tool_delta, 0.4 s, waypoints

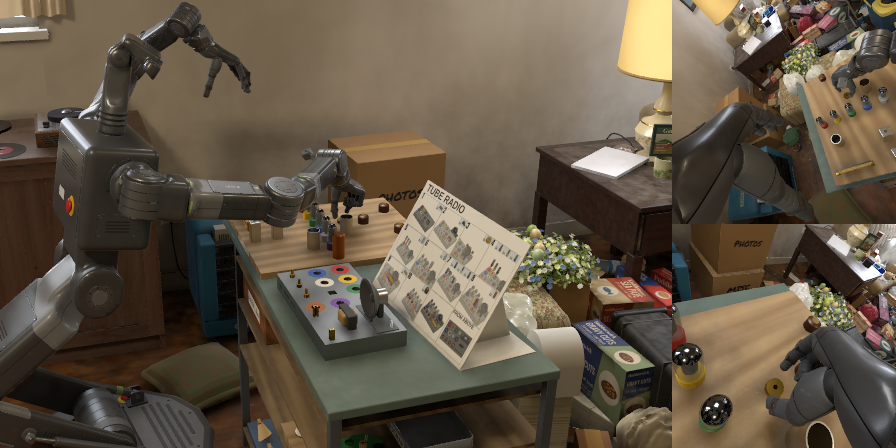R 22 949 2322, -14 98 12, 65 0 76, 21, tips 15 22 125, 15 72 126, 6 43 74, -10 41 66, -22 39 60. L -291 602 2332, 0 100 0, -88 0 -47, 96, tips 15 12 123, 21 -106 124, 4 -106 125, -13 -107 122, -28 -104 102. Base. Camera 1006, 0 39 92, 100 -1 0

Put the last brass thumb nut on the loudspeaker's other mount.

R496499513500500500494t500505500i500495500m500500500r500500499l500500499 L500500500500500500500 B500500500
